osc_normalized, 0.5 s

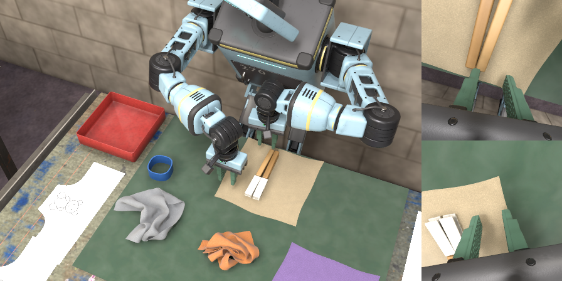R 550 52 901, -1 1 -100, -1 -100 -1, 30. L 376 109 910, -1 1 -100, 12 -99 -1, 34. Base. Camera 1398 460 2158, -58 -31 -75, -44 90 -3

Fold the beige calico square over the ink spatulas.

[-0.004, -0.028, -0.088, 0.000, 0.000, 0.000, 0.46, -0.005, -0.327, -0.131, -0.006, 0.004, -0.169, 0.45, 0.000, 0.000, 0.000]
